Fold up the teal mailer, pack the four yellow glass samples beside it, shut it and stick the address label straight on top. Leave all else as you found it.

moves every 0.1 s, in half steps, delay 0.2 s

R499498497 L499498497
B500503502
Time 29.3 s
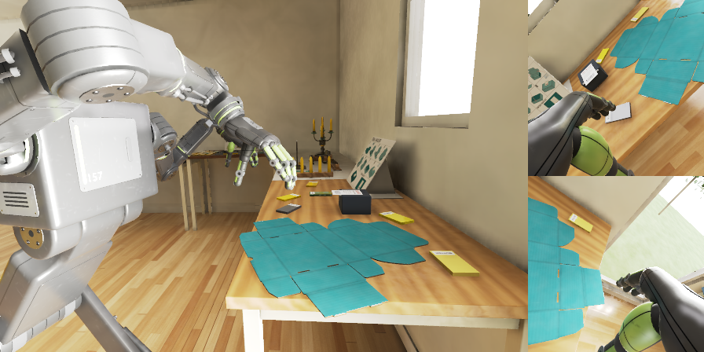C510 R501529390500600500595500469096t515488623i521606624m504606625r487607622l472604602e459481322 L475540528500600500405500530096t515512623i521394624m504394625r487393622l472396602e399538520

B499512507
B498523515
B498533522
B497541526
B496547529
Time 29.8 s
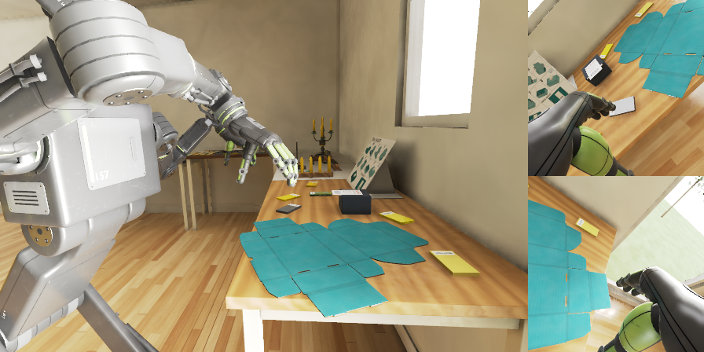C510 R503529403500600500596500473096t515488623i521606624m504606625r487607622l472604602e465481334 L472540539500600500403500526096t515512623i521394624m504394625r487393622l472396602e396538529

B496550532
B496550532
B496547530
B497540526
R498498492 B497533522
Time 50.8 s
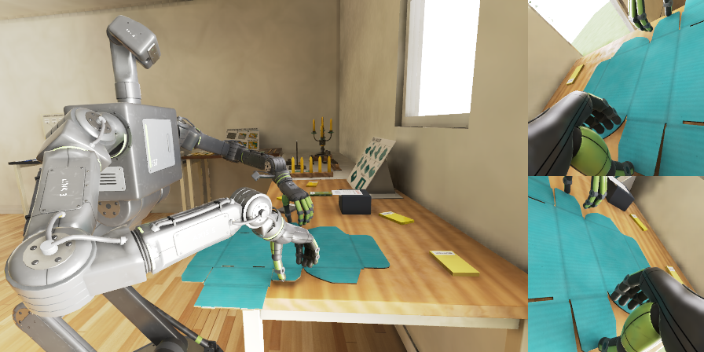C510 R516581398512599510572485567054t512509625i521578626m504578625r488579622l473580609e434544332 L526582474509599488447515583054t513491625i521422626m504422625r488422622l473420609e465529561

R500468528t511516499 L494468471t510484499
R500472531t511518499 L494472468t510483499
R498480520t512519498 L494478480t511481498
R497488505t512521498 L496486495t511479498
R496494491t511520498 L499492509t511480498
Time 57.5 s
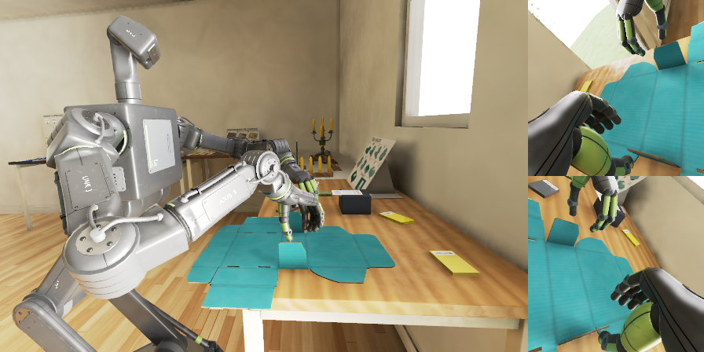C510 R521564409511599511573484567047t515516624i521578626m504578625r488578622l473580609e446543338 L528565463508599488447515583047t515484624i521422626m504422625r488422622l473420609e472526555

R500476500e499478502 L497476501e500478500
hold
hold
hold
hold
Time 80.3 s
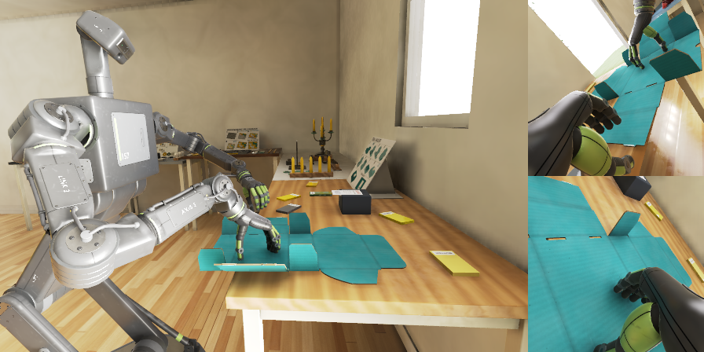C510 R494586427502600501587498549077t515501624i521593626m504592625r488594622l473594608e427549353 L490581509521591463455542579047t516484625i521423625m504422625r488422622l473420609e413518581

L499500497
L498520487497510498500
Rm501504501 L499548474491522495500
L500544477491520495500
L498518487
hold
Rm500505501
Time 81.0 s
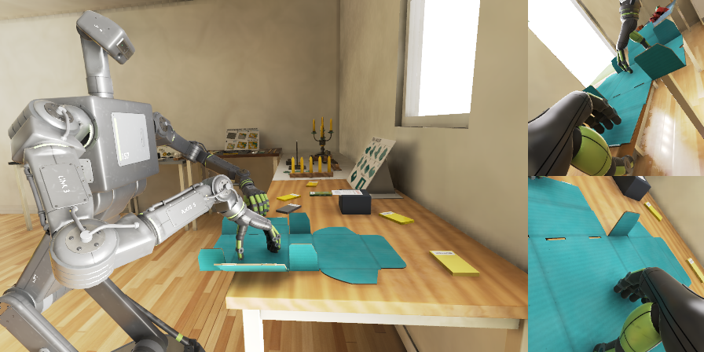C510 R494586427502600501587498549077t515501624i521593626m504592625r488594622l473594608e427549353 L490589504519588456466547581047t516484625i521423625m504422625r488422622l473420609e414529577

hold
Rt499499500m500505501 L501498491500502500500
L500498481500506500500
L499496478502508501500
L498492480502508501500
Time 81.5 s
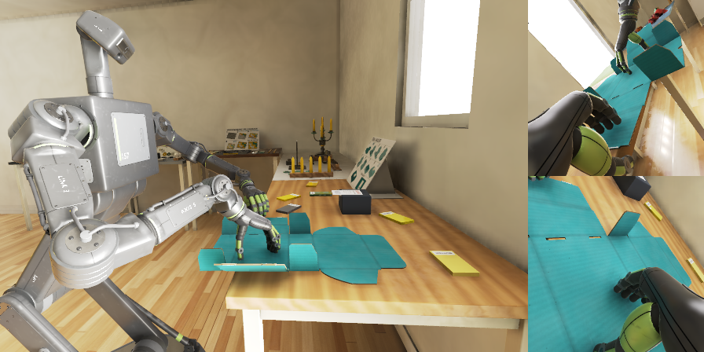C510 R494586427502600501587498549078t515500624i521593626m504593625r488594622l473594608e427549353 L489589502518588456468547582047t516484625i521423625m504422625r488422622l473420609e415530576

Rm500506501 L498482485500506500500
L499468490
L505456491500502500500
L508448486503500502500t500499499
L507442476508500502500
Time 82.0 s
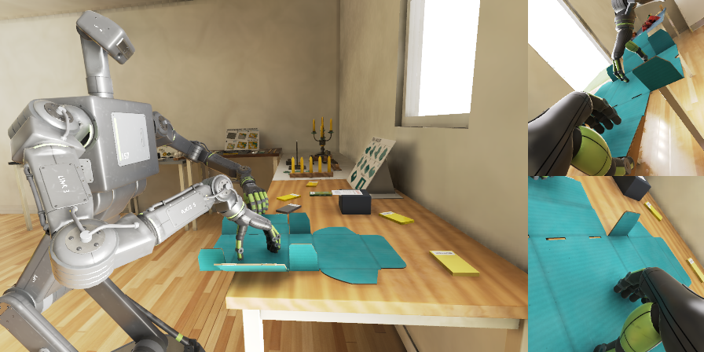C510 R494586427502600501587498549078t515500624i521593626m504593625r488594622l473594608e427549353 L489582499515588456472547584048t515485625i521423625m504422625r488422622l473420609e417528577

Rm500506501 L505434468510500503500t500498499
L504432458513500506500
Rm500507501 L502436447516500505500e539478493
L501440437517502506500t499497500e553488483
L501446428519502507500
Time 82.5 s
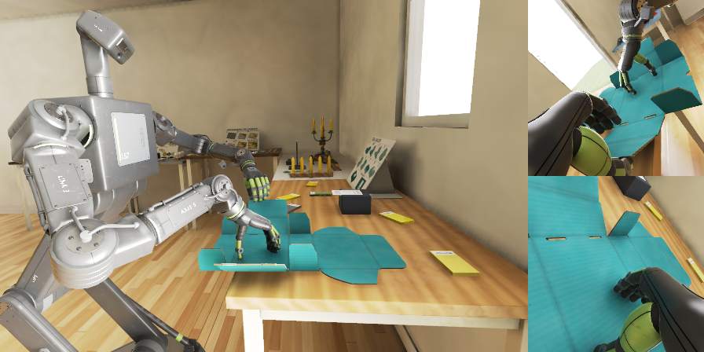C510 R494586427502600500587498549079t515500624i521593626m504593625r488594622l473594608e427549353 L490565490512593466470536588048t515485624i521423625m504422625r488422622l473420609e424520577

L500458423519504507500
L497466419519508507500
L495474422516510505500
L493480426511512502500t501498501
L495486450506508501500
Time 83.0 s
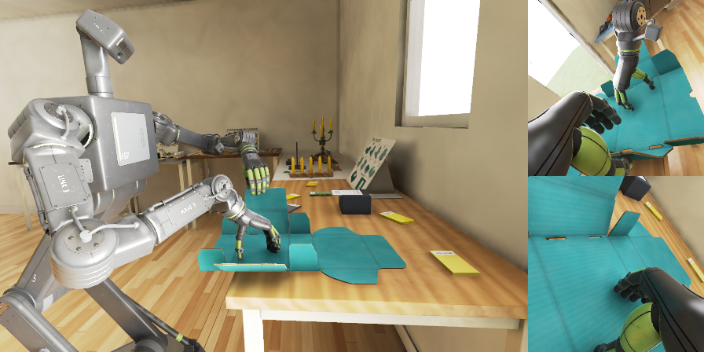C510 R494586427502600501587498549079t515500624i521593626m504593625r488594622l473594608e427549353 L490555470505598482475518595047t514484624i521423625m504422625r488422622l473420609e444523565

Rm500507501 L499494483
Rt500501500m500508501 L501494529500498500500t501498500
L507490574498494499500
L505474585498492499500
L500454566499492502500
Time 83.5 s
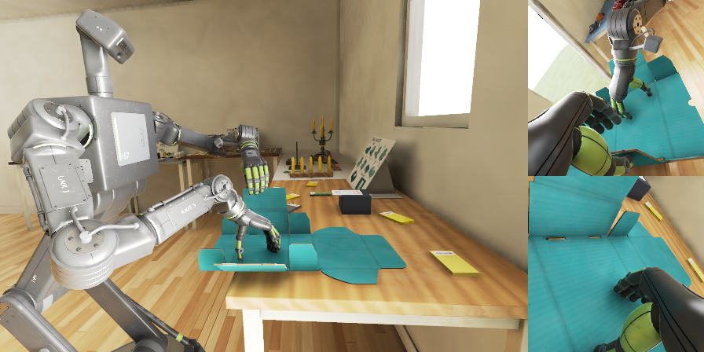C510 R494586427502600501587498549078t515500624i521593626m504593625r488594622l473594608e427549353 L490552471504599485476515596046t515483625i521423625m504422625r488422622l473420609e445522565

L497460536502494501500
Rm500508501 Lt500501500
hold
hold
Lt500501500
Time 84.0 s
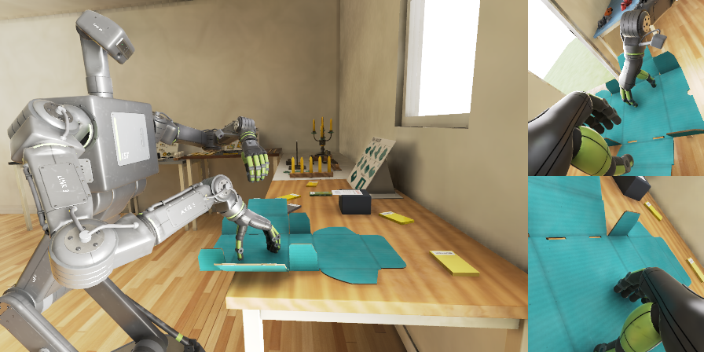C510 R494586427502600501587498549078t515501624i521593626m504593625r488594622l473594608e427549353 L490545480505599485472515595046t515483625i521423625m504422625r488422622l473420609e440517570

L500498500
hold
Rm499508501 L502498501
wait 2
R497508498 L486518468498492499500
R499504497 L470538437497482501500
R509504501m500508501 L462544423497480501500e520530475
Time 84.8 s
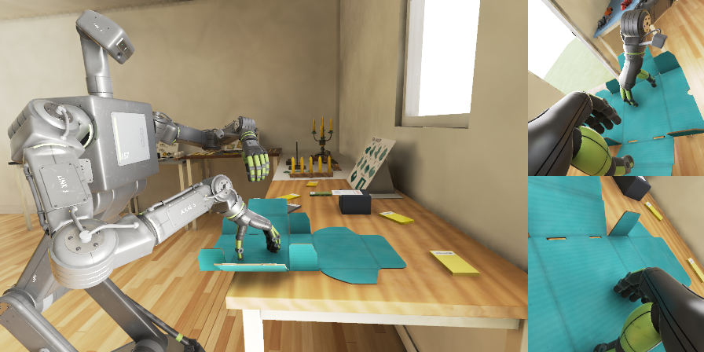C510 R494586427502600501587498549078t515501624i521593626m504593625r488594622l473594608e427549353 L490546480505599486471515594047t515484625i521423625m504422625r488422622l473420609e440518570

R519506504 L464542424498480499500e525536466
R524506507m500505501 L466542425498480499500e529546457
R525506506m500504501 L467540431498482499500
R525506506m500504500 L479522457498488499500
R523506505m500504500 L494506487
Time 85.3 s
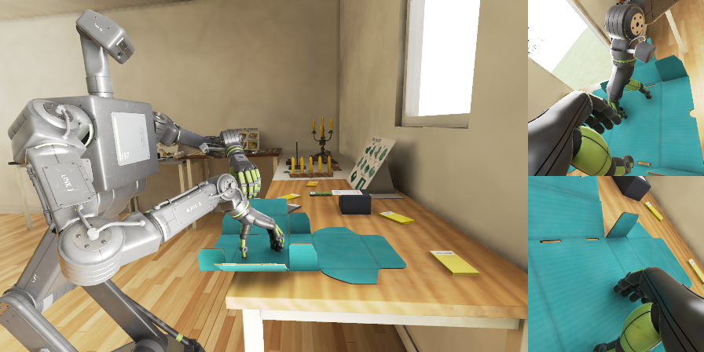C510 R498585428501600501587498550079t515501624i521593626m504596626r488594622l473594608e430549356 L480558460508599485454517587047t515484625i521423625m504422625r488422622l473420609e447529559

Rm499504500
R502506501
hold
Rm499504500 L498498499
hold
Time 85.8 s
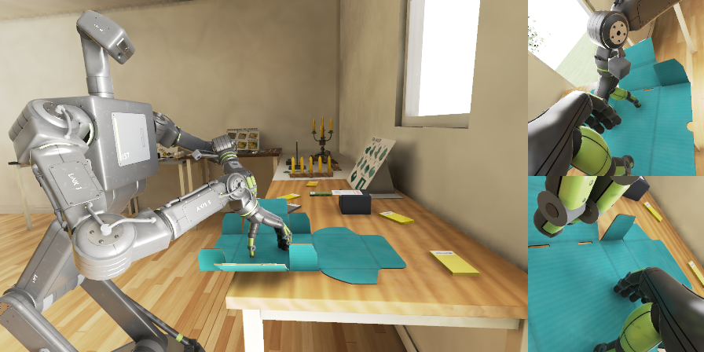C510 R502585429501600500587499550078t515501624i521593626m504594626r488594622l473594608e432549358 L479560456509598485451518585047t515484625i521423625m504422625r488422622l473420609e447531558

hold
hold
L498500499
Rm500503501
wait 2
R501500487 L473504498497506498500
R501496475 L449510495493510496500
R501492471 L441512493493512496500
R501488475m499499500 L441514490491512495500
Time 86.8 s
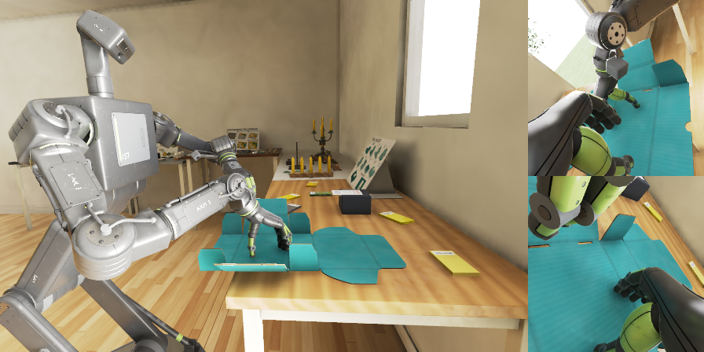C510 R502585428501600500587499550079t515501624i521593626m504596626r488594622l473594608e432548357 L475561456509598483453520586047t515484625i521423625m504422625r488422622l473420609e444532560

R500490484m500497499 L448530482490514494500
Rm500497499 L454546475489516496500
L457556471489518496500
Rm500499500 L463556473487518494500
L477554479484510495500
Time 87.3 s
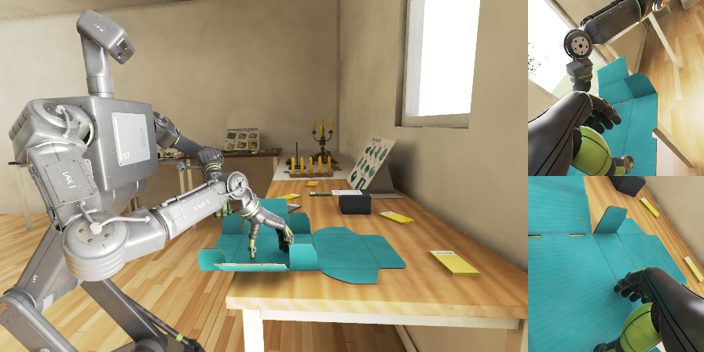C510 R502584423500600500587500549078t515501624i521593626m504594625r488594622l473594608e431547355 L461570451511596472466530589047t515484625i521423625m504422625r488422622l473420609e437540561

L492556486484502495500
L499558490486500496500
L503552490486498496500
L520530491490488497500
L535510493497480498500
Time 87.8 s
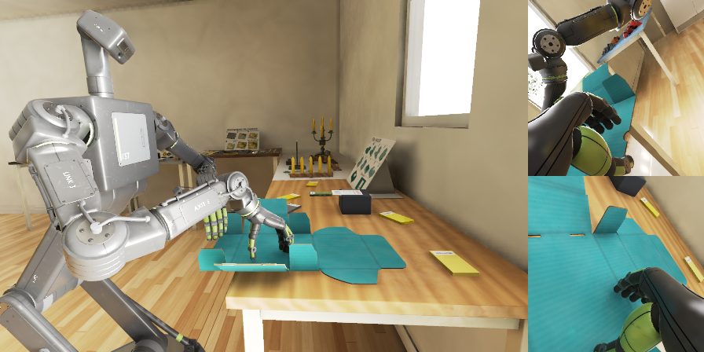C510 R502584424500600500587500549078t515501624i521593626m504594625r488594622l473594608e431547355 L458586446512590459473543586047t515484625i521423625m504422625r488422622l473420609e429547560

L535500496500478500500
L531498500501480498500
L529498501501484498500
L527498498500486500500
R500506500 L517498499500490500500t499500499
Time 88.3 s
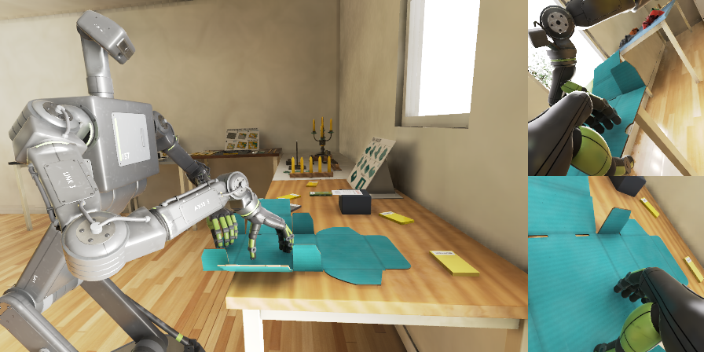C510 R502584424500600500587500549078t515501624i521593626m504594625r488594622l473594608e431547355 L466589445521589459460546579047t515484625i521423625m504422625r488422622l473420609e423555555

R498514499
R497516501
R496516500
R496516500
hold
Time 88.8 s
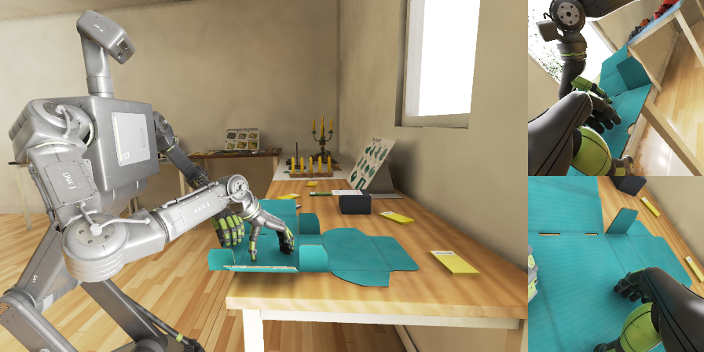C510 R503586424501600500587499549078t515501624i521593626m504593625r488594622l473594608e430547355 L470589445523589461455546577047t515484624i521423625m504422625r488422622l473420609e422556554

Rm501501501
hold
L500496500
L499486506500504500500
Rm501502502 L502472513502506501500
L509464512507504504500t500500501
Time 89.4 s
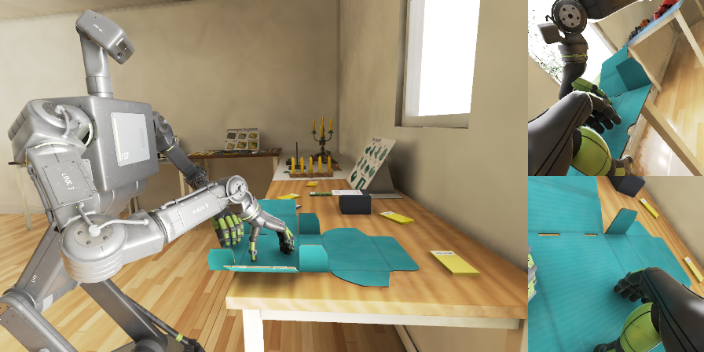C510 R503586424502600501587498549078t515500624i521593626m504593625r488594622l473594608e430548355 L469588445522589460456546578047t515484624i521423625m504422625r488422622l473420609e423555555

Rt501500501 L517460506514500508500
Rm501503502 L531458500522500511500
L538460495527500514500t499498500
Rt500499500 L549466492528500515500
Rt500502500i500498500m500501500 L557472487527500517500
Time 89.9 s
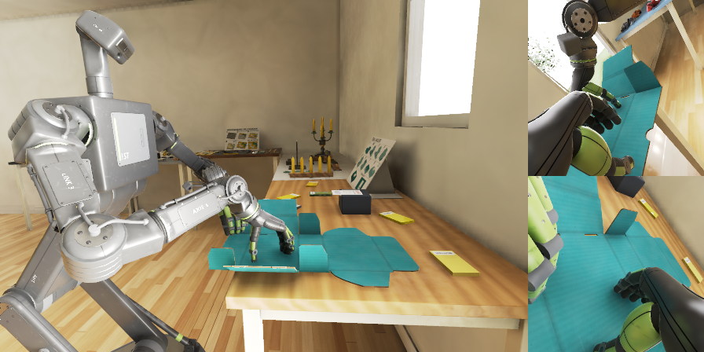C510 R503586424502600501587498549077t515501625i521593626m504592625r488594622l473594608e430548355 L475578447515595474454530584047t515484625i521423625m504422625r488422622l473420609e437548553

Rt500510501i500494501m500498500 L554480488522500513500
Rt500517501i500491501m500496500 L545486492516500508500
R494516499t500517500 L525492497510500503500
Rt500515500 L507492500503502502500
Ri500494500 L494472506503510502500e516474505
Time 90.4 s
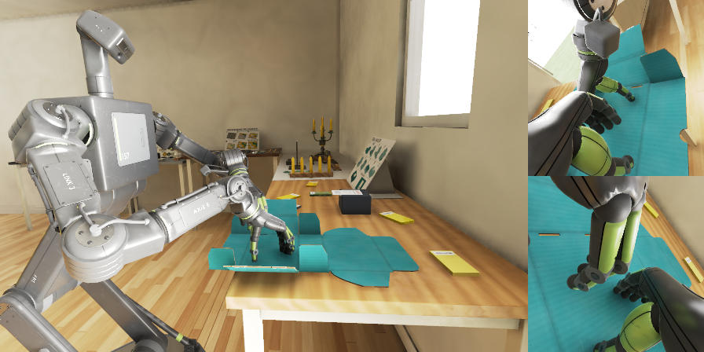C510 R503586424501600501587499549071t515505626i521590626m504591625r488594622l473594608e431547355 L487573445504600492452509587047t515484625i521423625m504422625r488422622l473420609e453542542

Rt501506500i500496500m500499500 L491450511506518501500
Rt501503500i500498500 L500446512508520502500
Rt501500500i500501500m500501500 L513448510507520504500
Rt500498500 L516452508505518503500
Rt500497500i500502500 L516456508506516501500
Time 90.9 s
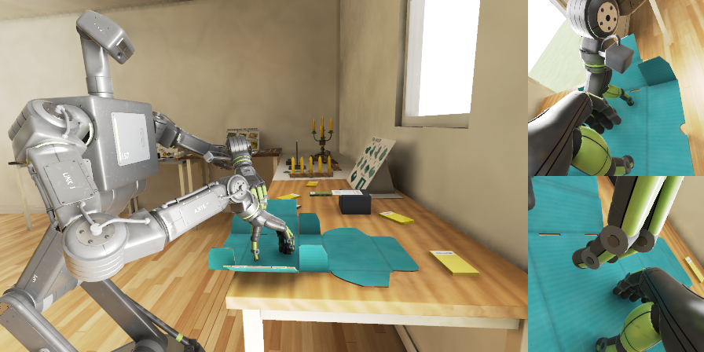C510 R503586424501600501587499549067t515508625i521589626m504591625r488594622l473594608e431547355 L487562448501600497466503594047t515484625i521423625m504422625r488422622l473420609e458533542

Rt500496499m500502500 L509472505503510502500
Rt500495499
Ri500503499
hold
Rt500496500i500503500 L497500501
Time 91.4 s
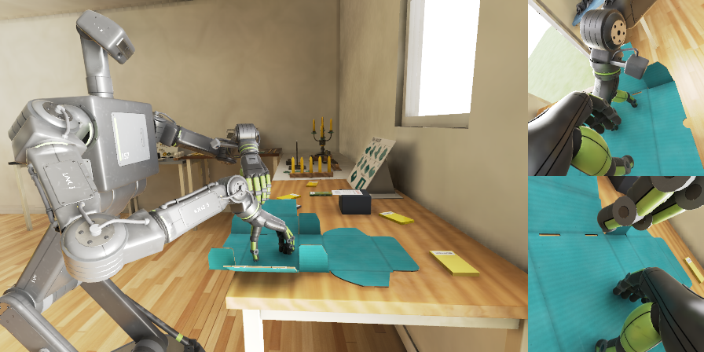C510 R503586424502600501587498549070t515505624i521589626m504592625r488594622l473594608e430547355 L490556449500600500474500596047t515484625i521423625m504422625r488422622l473420609e461529541

L481508507493494496500
L464518513484488492500
L455520517479486492500
L453522516479486492500
L454522514481486493500
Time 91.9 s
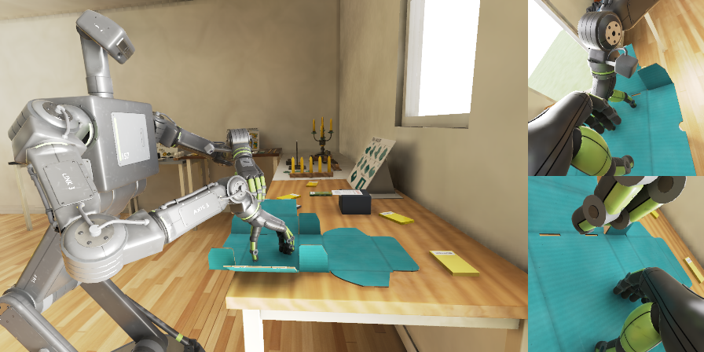C510 R503586424501600501587498550072t514504625i521590626m504592625r488594622l473594608e430547355 L483559451505599490467511594047t515484625i521423625m504422625r488422622l473420609e454533549

L455524513481486493500
L455538501483488494500
L456552488487492494500
L456558483489494496500
L461562483487494494500
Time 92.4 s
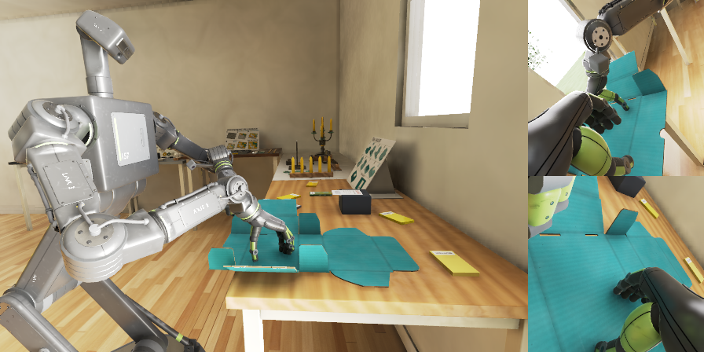C510 R503586424502600501587498549072t514504625i520590626m504592625r488594622l473594608e430547355 L471569452513596474457529586047t515484625i521423625m504422625r488422622l473420609e437543558

L477580488480496490500
L498590496478498487500
L513562501483500490500
L526518499491500495500
L525488497
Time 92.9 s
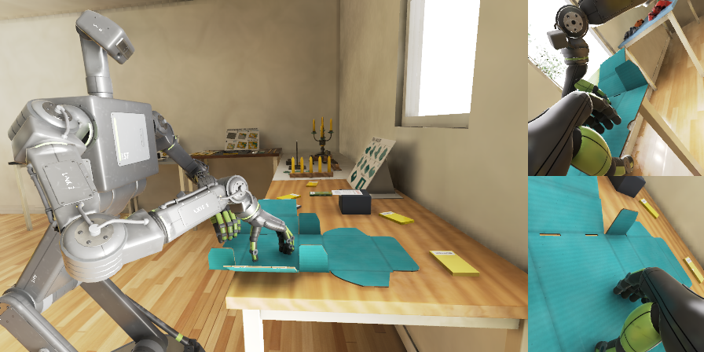C510 R503586424502600501587498549073t514504625i520590626m504592625r488594622l473594608e430547355 L468588449521589460458546578047t515484625i521423625m504422625r488422622l473420609e421552559

L518478497
L510482499
hold
L503496499t497497499
Lt496496499
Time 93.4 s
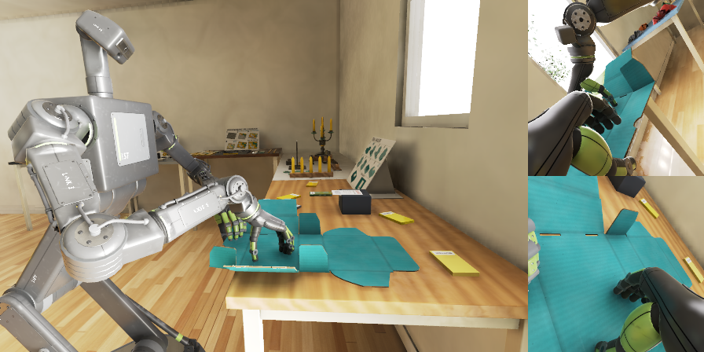C510 R503586424502600501587498549073t514504625i520591626m504592625r488594622l473594608e430547355 L471586449522588459458547578050t517487625i521423625m504422625r488422622l473420609e424551558

L503494499t496495499
L505484503500502500500
L507474504t496495499
L512466500503502499500t496494499
L518462497504500500500
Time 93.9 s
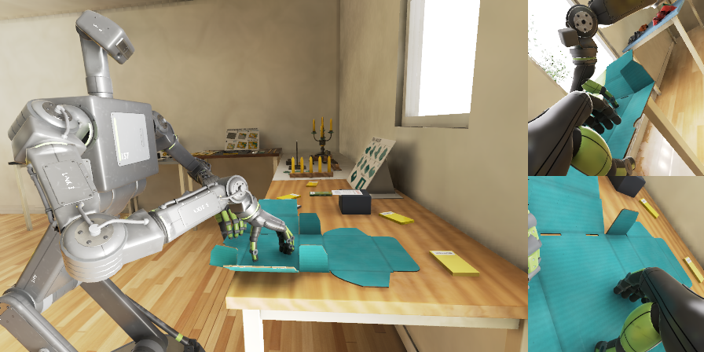C510 R503586424501600501587498549073t515504625i520592626m504592625r488594622l473594608e431547355 L472583449522588458458547578049t516486624i521423625m504422625r488422622l473420609e426549559

L524464496510500503500t496493499
L530466493515500507500
L534472490522500511500t496492500
L538480488527500514500
L537488489527500514500
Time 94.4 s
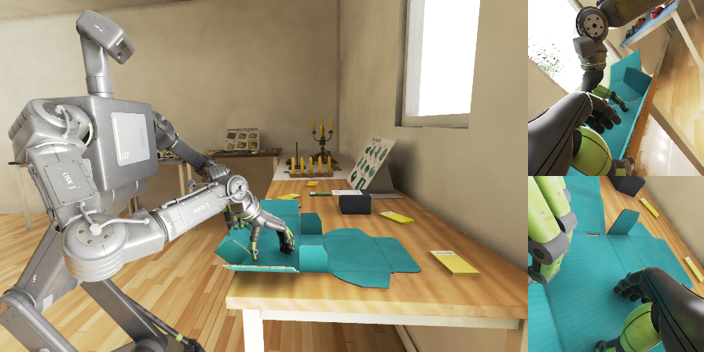C510 R503586424501600501587499549074t515504625i520592626m503593625r488594622l473594608e431547355 L477575448516593468456536582049t516486624i521423625m504422625r488422622l473420609e437545556

L534492490525502513500t495493499e563472458
L537494489523502512500
L538492491523500509500t496495499
L525494494
L510492499505502503500
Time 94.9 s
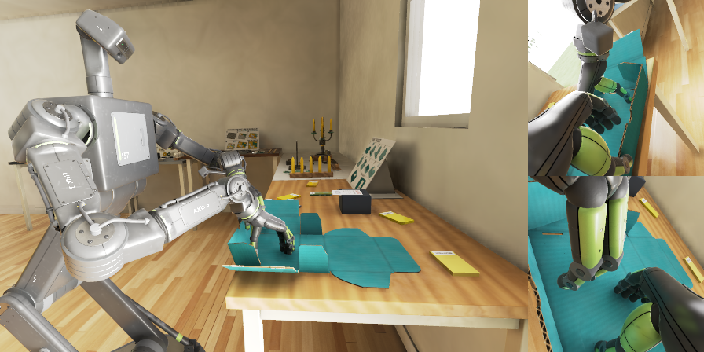C510 R503586424501600501587499549074t515504625i520592626m504593625r488594622l473594608e431547355 L486574446505599490453511588045t514482624i521423625m504422625r488422622l473420609e453539545

L499470506503510502500t497496499
L494446510506518501500t497497499
L502440513509520501500
L512446512508520502500t499499500
L517450510508520502500t502503501
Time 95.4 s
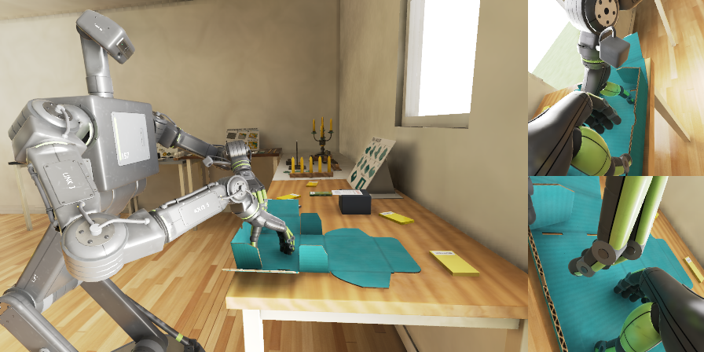C510 R503586424501600501587498549074t515504625i520592626m504593625r488594622l473594608e431547355 L487565448502600496463505593043t512480623i521423625m504422625r488422622l473420609e457533544

L515456509508518502500t503504501
L509472505503510502500
L502488501
Lt501501500
hold
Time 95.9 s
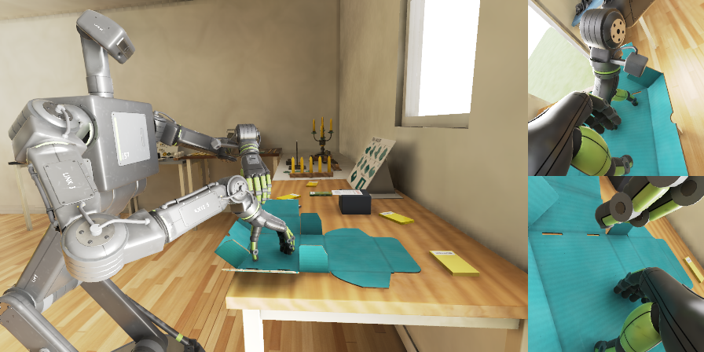C510 R503586424501600501587498549074t515504625i520592626m504593625r488594622l473594608e431547355 L490556450500600500474500597046t514483624i521423625m504422625r488422622l473420609e461526543

R492510498498502503500 L504498500500502500500t500495500i500506500m500506500r500506500l500505500
R490480501496510507500t500497500i501501500m500501501r500501500 L533494511500512496500t500495500i500510500m500511500r500510500l500511500
R487444506493520512500t500496500i501502500m500501501r500502500l499503499 L564488522501522491500t500495500i500505500m500507500r500505500
R475426515493526512500t500496500i500503500m500502500 L577486530501526491500t500496500i500505500m500505500r500505500l500504500
R453434520494526513500r500502500 L579486531501528491500t500496500m500502500l500501500
R433450525494524513500 L577486530499528490500t500496500
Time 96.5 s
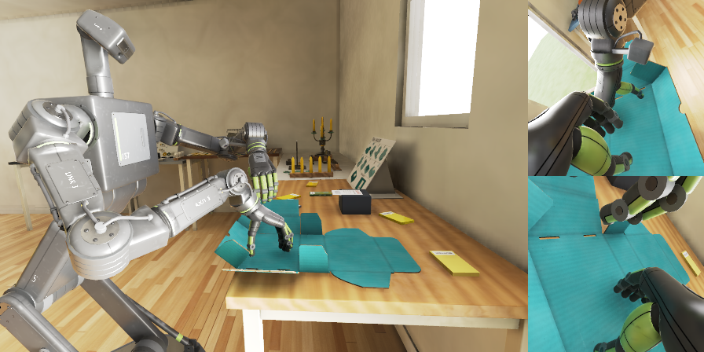C510 R501578425495600498592505540079t515500625i521594626m504594625r488595622l472595607e435545358 L500555453504600500486501599034t515479624i521430625m504431625r488429622l473430609e463524541

R423466526494524513500l500501500 L575490527499526490500t500496500i500502500
R423480526496526514500e513506529 L565504520496526491500t501489497i500506498m500503499
R432496524496526514500 L550520514492528493500t500499500i500499500m500501500
R453528520496526514500 L545528511491528495500i500498500m500500501
R471556517498524515500 L545530511489528496500m500499501
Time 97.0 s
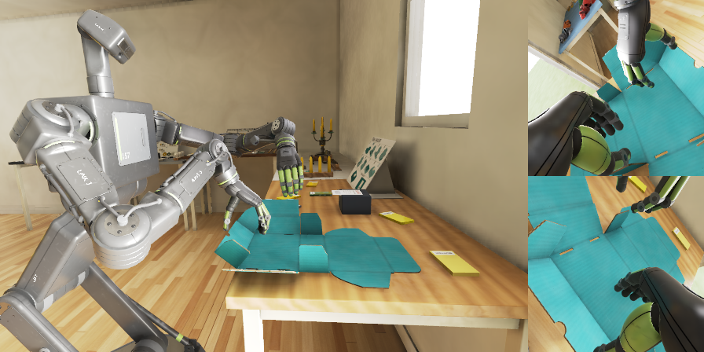C510 R482569432483598497597518516083t515498625i521596626m504596625r487596622l472596607e438547365 L520554460511599495512503599020t516470623i521436624m504434625r488432622l473430609e467522534

R486552508499514509500 L545530511489526496500m500499500
R495538501 L541526509491524495500
R498530499 L521514503496516495500
R497526498 L504504500
R496516500
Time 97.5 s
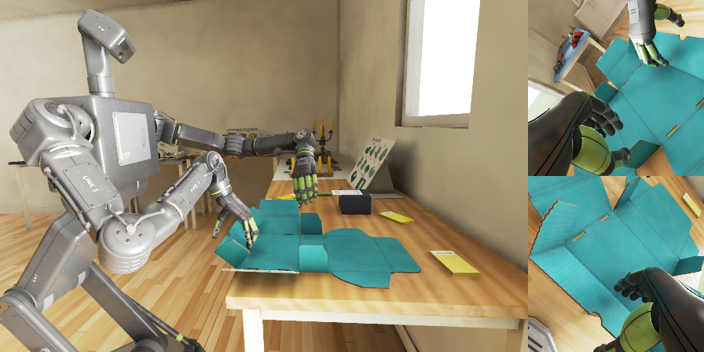C510 R477581435474597499597526503083t515498625i521596626m504596625r487596622l472595607e434553368 L532562462511598483536512593026t515474624i521432625m504433625r488432622l473430609e471521521

hold
L497498501500500500500
Ri501500500
R498506499500500504500t500503500i501498500m500498500r500497500l500499500
R501506498498500511500t500508501i501497500m500497500
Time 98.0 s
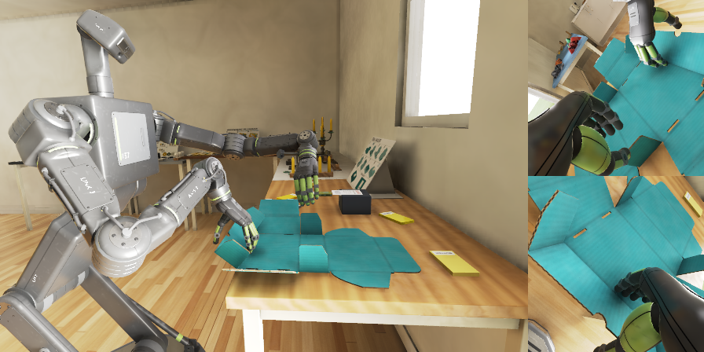C510 R477583435476597500597524503083t515498625i520595626m504595625r487596622l472595607e433553368 L533563462512598483537512592026t515474624i521432625m504433625r488432622l473430609e471521521

R505504499499500518500t501520501i500491501m500494500r500495500l500498501
R505504499498500520500t502534498i500483501m500490500
R505504499498498520500t502536494i500480500m500488499r500494500l499498501
R505506499499498521500t503538489i500476498m500488499l500497501
R508504498499500521500t502527492i500483498m500494499
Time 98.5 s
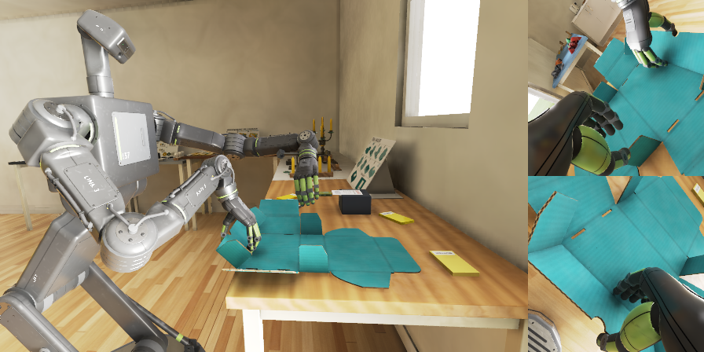C510 R479582435465594499594535503049t516520625i520585626m504585625r488590622l472592608e437552370 L533563462512598483537512592026t515474624i521432625m504433625r488432622l473430609e471521521

R505504499498500520500t500507498i500489499m500499500r500498500l500499500
R507500500499500518500t498483505i500499500m500501501r500496500l500496500
R507500500500500519500t497471506i500505500m500502501r500496500l499498500e522482511
R507500500500500519500i501503500m500499501r500493500l500493500
R510502499499500518500t499483501i501504500r500494500e523480509
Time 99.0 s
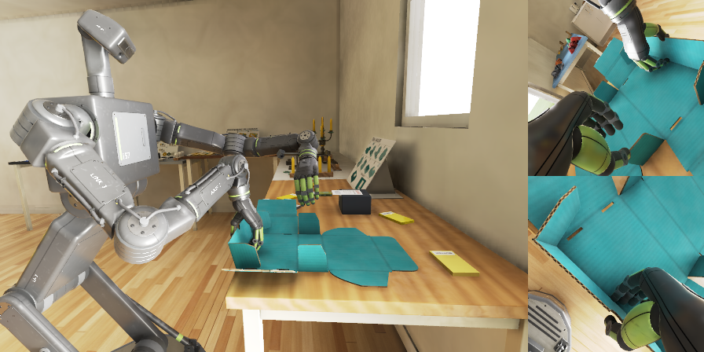C510 R481583435450587499587550502035t516527623i520575625m504579624r488584622l472586609e441549374 L533563462512598483537512592026t515474624i521432625m504433625r488432622l473430609e471521521

R510504499499500518500t499497500i501500500m500497501r500495500e523478509
R510504499499500518500t500511499i500498500m500501501r500493500l500493500e520478510
R508504498499500518500t501526496i500492499m500499500e519480511
R508506498500500519500t503540490i499484497m500496499
R508508498500500516500t505545483i499480494m500494498e515484514
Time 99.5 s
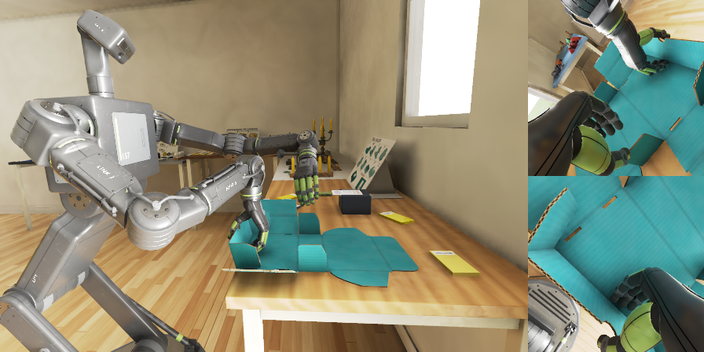C510 R483582435438578498578562502040t514518624i521572625m504574624r488574622l472576609e447543376 L532563462512598483537512592026t515474624i521432625m504433625r488432622l473430609e471521521

R505508499500500512500t503530489i499488496m500496499e510486506
Rt501514497i500488497m500497500r500496500l500496500
Rt499498503i500490498m500501501
Rt498493504i501494500m500503501 L500498500
Rt498493503i501497500m500504501
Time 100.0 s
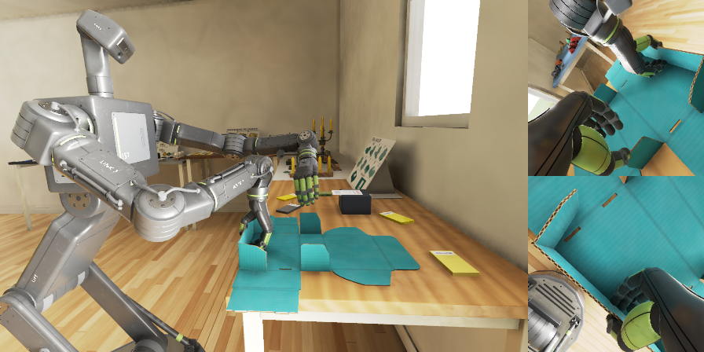C510 R485582435435576498576565502016t516537620i520568624m504568623r488570622l472572609e449541377 L532563462512598483537512592026t515474624i521432625m504433625r488432622l473430609e471521521

Rt499496501i501500500m500504501
Rt499499500i500501500m500506501
Rt499500501i500502501
R492506498500500504500t499499501m500507502
Ri500502501
